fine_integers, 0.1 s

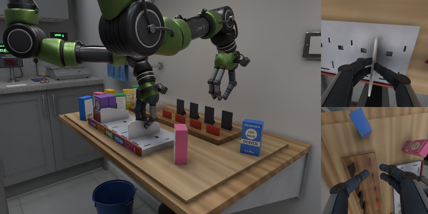R 565 -149 182, -14 1 -99, -99 5 14, 23, tips 0 -21 145, 12 20 147, -12 20 147. L 363 7 79, 1 15 -99, 0 -99 -15, 0, tips 0 4 143, 12 -9 145, -12 -9 145. Base. Camera -72 -621 338, 60 76 -25, 78 -62 0
56465,-14914,18151,20942,-22110,-1582,2342,0,-2097,14530,1151,1954,14666,-1152,1955,14667,36284,734,7865,-29921,20,-149,0,0,430,14286,1151,-932,14516,-1152,-936,14501,0,0,0

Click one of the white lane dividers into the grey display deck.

56681,-14982,18087,20937,-22105,-1605,2347,0,-2124,14537,1151,1989,14677,-1151,1990,14677,36242,885,8013,-29907,46,-25,46,0,-2913,11736,1152,2137,12748,-1152,2136,12740,-6,-6,-2
